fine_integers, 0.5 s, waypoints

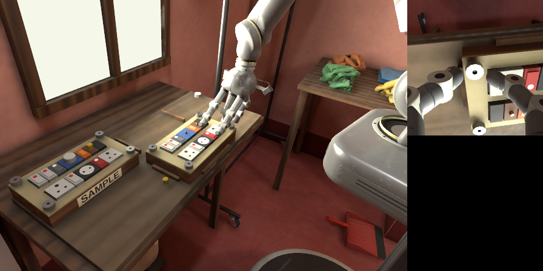R 508 49 101, 2 10 -99, -17 98 10, 28, tips 0 -27 176, 30 122 159, 0 24 178, -30 125 157. Camera 4 662 566, 59 -57 -57, -66 -75 7
50828,4917,10067,-2596,30959,1551,2797,0,-2711,17602,3034,12219,15927,0,2416,17776,-3034,12478,15687

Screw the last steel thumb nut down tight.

50871,4922,9324,-13310,27680,1192,2779,0,-2700,17610,3034,12579,15574,0,2434,17784,-3034,12544,15682
